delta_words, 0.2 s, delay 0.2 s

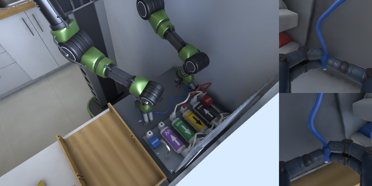R -7 769 356, -2 96 -28, 38 -25 -89, 5, tips 0 -10 126, 12 12 130, -12 12 131. L 226 769 532, 27 96 -6, -75 25 62, 5, tips 0 10 126, 12 -11 130, -12 -13 131. Base. Camera 808, -3 83 55, 100 4 0

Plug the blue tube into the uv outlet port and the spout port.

R left 4 up 72 near 19 tipnear 4 cw 14 tipright 24 close 5t500514491i500486492m500484490 L left 44 up 71 near 43 tipnear 24 ccw 9 tipleft 4 close 5t500485491i500513493m500516490 B500500500
